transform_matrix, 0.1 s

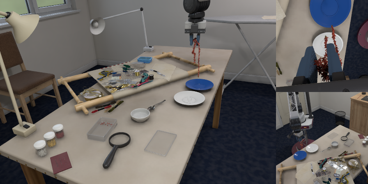R 899 192 255, 0 0 -100, -60 -80 0, 19. Camera -68 787 540, 86 -25 -44, -31 -95 -7
matrix: 0.796 -0.605 -0.001 0.899 -0.605 -0.796 0.001 0.192 -0.001 0.000 -1.000 0.255; gripper: 0.019

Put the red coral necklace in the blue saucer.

matrix: 0.796 -0.605 0.001 0.906 -0.605 -0.796 -0.001 0.170 0.002 0.000 -1.000 0.240; gripper: 0.000
